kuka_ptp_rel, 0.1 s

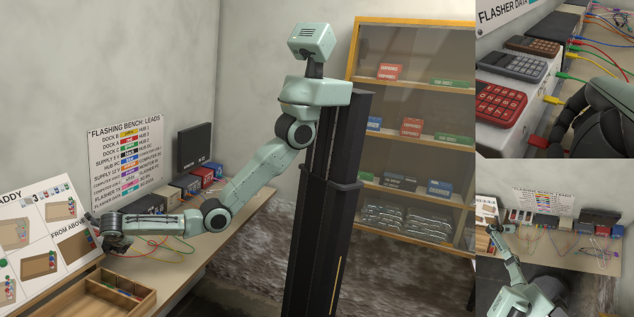R joints 10 36 60 -41 -100 139, 676 -267 28, 35 -33 -88, -80 -59 -10, 0, tips 21 45 129, 26 62 132, 9 54 76, -14 52 67. Torso joints 604. Base. Camera 847 951 817, -47 -82 -31, -88 48 7

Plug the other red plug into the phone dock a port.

PTP_REL {A1 -0.02, A2 0.11, A3 -0.04, A4 0.00, A5 -0.08, A6 -0.04}
